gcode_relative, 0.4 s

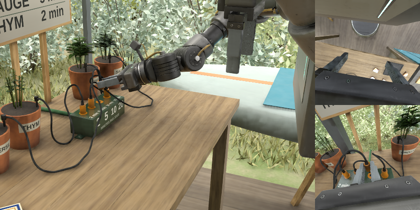R 672 -345 124, 94 4 -33, 5 -100 0, 16. L 243 63 360, 0 0 -100, 12 99 0, 110. Camera 203 788 562, 23 -89 -39, -97 -26 2

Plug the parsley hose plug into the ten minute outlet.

T1 G91 G1 X4.0 Y0.0 Z-2.6 A0.1 B-0.2 C-0.8 S0.4
